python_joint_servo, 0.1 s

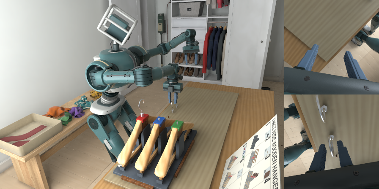R joints 100 11 -100 99 -82 81 -3, 393 23 86, 0 0 -100, 100 -1 0, 26. L joints 81 78 -52 103 104 -106 149, 402 386 233, 13 -22 -97, -87 -50 0, 58. Torso joints 346. Base. Camera 820 -1149 678, -44 81 -40, 89 46 -6
right.servo_j([1.739, 0.199, -1.741, 1.729, -1.428, 1.416, -0.056])
right.gripper.move(0.026)
left.servo_j([1.412, 1.364, -0.916, 1.805, 1.809, -1.846, 2.600])
left.gripper.move(0.058)
torso.move(0.346)
base.move(0.000, 0.000, 0.000)

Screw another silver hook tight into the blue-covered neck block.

right.servo_j([1.695, 0.192, -1.779, 1.726, -1.477, 1.378, -0.046])
